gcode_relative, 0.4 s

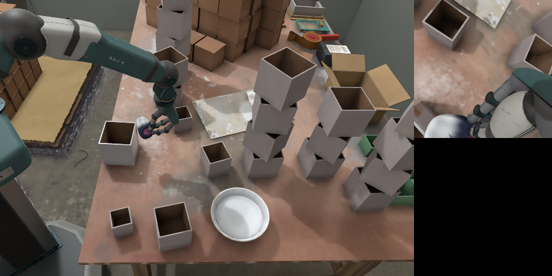R 156 562 944, -33 -53 -78, 43 65 -63, 0, tips 11 36 124, 23 45 124, 5 49 126. Base. Camera 775 180 1709, -46 48 -74, 65 75 8

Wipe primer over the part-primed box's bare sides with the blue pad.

G91 G1 X14.4 Y-8.8 Z17.6 A-2.8 B3.1 C21.9 S0.0
